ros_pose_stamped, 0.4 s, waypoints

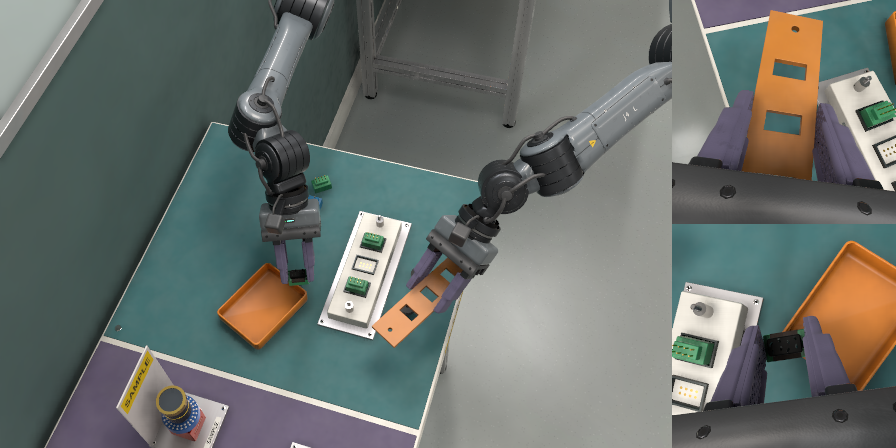R 627 -325 84, 54 11 -83, 21 -98 0, 33. L 653 -102 110, 59 -47 -66, -62 -79 1, 49. Base. Camera 1259 -64 1302, -51 -15 -85, -15 98 -8
right_pose: {position: {x: 0.6269, y: -0.3246, z: 0.0840}, orientation: {x: -0.952, y: -0.100, z: -0.287, w: 0.030}}
right_gripper: {position: 0.0326}
left_pose: {position: {x: 0.6530, y: -0.1024, z: 0.1098}, orientation: {x: 0.861, y: -0.296, z: 0.391, w: 0.138}}
left_gripper: {position: 0.0495}
base: {forward: 0.0000, left: 0.0000, turn_left: 0.000}

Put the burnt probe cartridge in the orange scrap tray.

right_pose: {position: {x: 0.6579, y: -0.3834, z: 0.0737}, orientation: {x: -0.934, y: -0.196, z: -0.294, w: 0.060}}
right_gripper: {position: 0.0223}
left_pose: {position: {x: 0.6530, y: -0.1022, z: 0.1101}, orientation: {x: 0.861, y: -0.296, z: 0.391, w: 0.138}}
left_gripper: {position: 0.0380}
base: {forward: 0.0000, left: -0.0001, turn_left: 0.000}
